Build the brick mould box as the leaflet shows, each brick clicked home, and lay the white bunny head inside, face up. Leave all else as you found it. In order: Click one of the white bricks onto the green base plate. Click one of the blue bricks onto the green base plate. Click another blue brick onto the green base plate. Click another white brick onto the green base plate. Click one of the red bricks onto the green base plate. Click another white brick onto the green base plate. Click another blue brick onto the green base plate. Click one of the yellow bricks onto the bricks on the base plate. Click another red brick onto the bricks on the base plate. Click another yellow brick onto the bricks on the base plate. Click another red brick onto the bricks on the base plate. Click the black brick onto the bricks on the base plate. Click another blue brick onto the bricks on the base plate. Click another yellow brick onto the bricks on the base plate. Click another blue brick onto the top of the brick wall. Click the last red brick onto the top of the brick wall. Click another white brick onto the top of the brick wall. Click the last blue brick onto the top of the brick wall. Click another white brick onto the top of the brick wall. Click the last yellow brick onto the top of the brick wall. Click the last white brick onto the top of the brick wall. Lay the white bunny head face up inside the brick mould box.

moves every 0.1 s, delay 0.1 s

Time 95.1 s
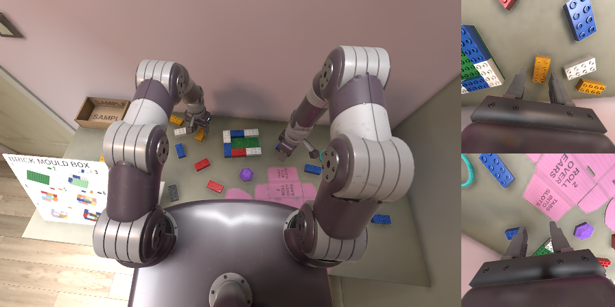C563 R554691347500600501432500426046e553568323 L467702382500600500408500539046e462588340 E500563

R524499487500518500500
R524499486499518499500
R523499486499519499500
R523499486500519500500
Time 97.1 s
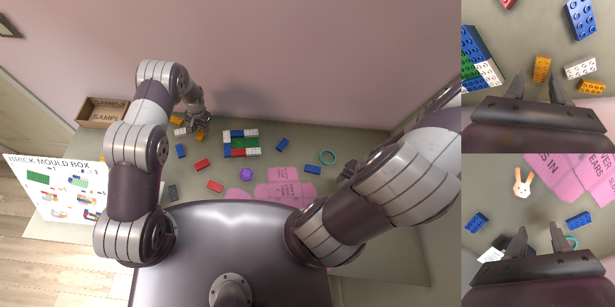C563 R607691315500600501421499561046e592567300 L466702382500600500408500539046e462588340 E500563

R521499483500518500500
R521499483500518499500
R520499483500519499500
R520499483500519499500
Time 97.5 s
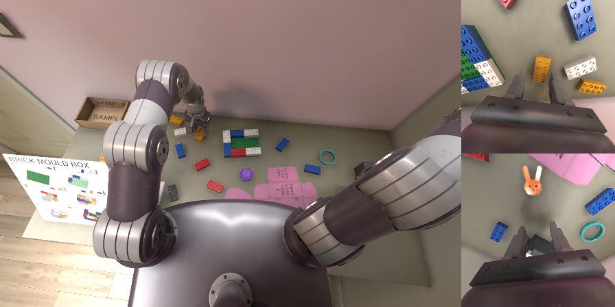C563 R616691309499600501438499578046e596568296 L466702382500600500408500539046e462588340 E500563

R521499482499519500500
R521499482499519500500
R520499482500518499500
R520499482500518499500
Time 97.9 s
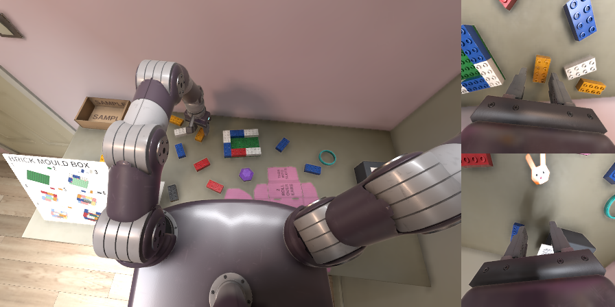C563 R626691300500600500467500594046e602570288 L466702382500600500408500539046e461588340 E500563

R519499481500519500500
R520499482500519500500
R519503482499518500500
R518508483499517499500
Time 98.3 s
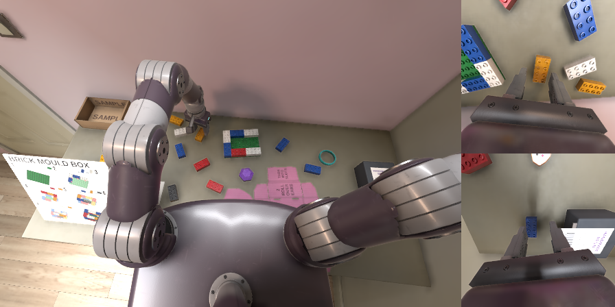C563 R635691293499600501495499600046e607572282 L466702382500600500408500539046e461588340 E500563

R514514486500514499500
R510519490500510499500
R504520495
R500516498500501500500
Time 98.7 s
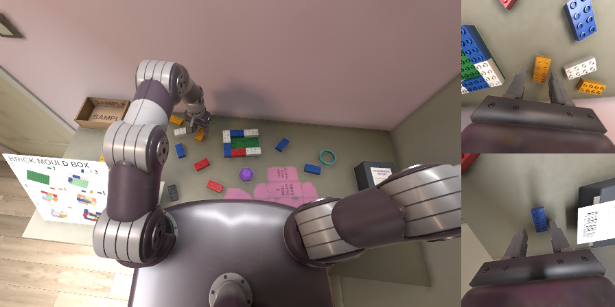C563 R641697288500600500513500599046e610578280 L466702382500600500408500539046e461588340 E500563

R499509499
hold
hold
hold
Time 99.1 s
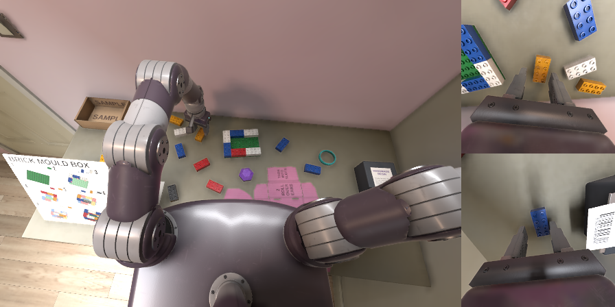C563 R641702287499600500514500599046e612582280 L466702382500600500408500539046e461588340 E500563

hold
hold
R498499500
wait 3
R500501500500499500500
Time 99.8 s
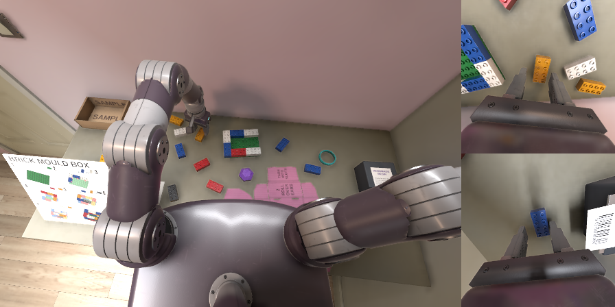C563 R641702288500600500514500599046e612582280 L466702382500600500408500539046e461588340 E500563

R500505502500497499500
R499509503500497499500
R499512502500497500500
R499513501
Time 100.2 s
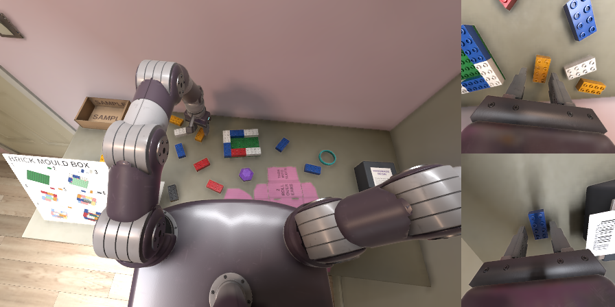C563 R641706289500600500510500599046e613584281 L466702382500600500408500539046e461588340 E500563

R499511500
R499507499
R499504499
hold
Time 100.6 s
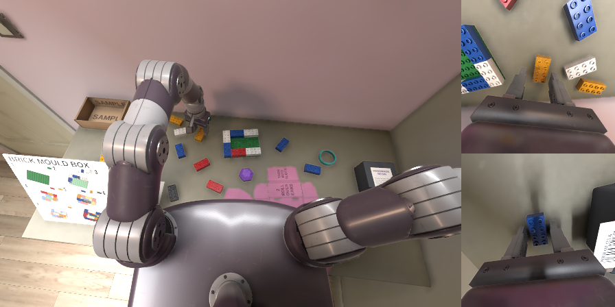C563 R641710289500600500509500600046e614589282 L466702382500600500408500539046e461588340 E500563

hold
R500499499500500500460
R500499499500500500460
R499499499500500500460
hold
